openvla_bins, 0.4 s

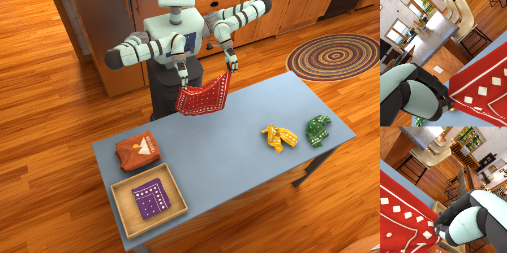R -30 -201 1226, 0 67 74, 22 72 -66, 0, tips 13 39 101, 17 45 104, 4 46 104. L 205 -286 1292, 5 65 76, -57 -60 56, 0, tips 13 -38 101, 16 -46 104, 3 -45 103. Base. Camera 2098, 3 -57 -82

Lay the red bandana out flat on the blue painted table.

119 128 150 131 126 127 0 128 128 128 128 128 128 128 128 128 124 118 144 130 126 127 0 128 128 128 128 128 128 128 128 128 128 128 128
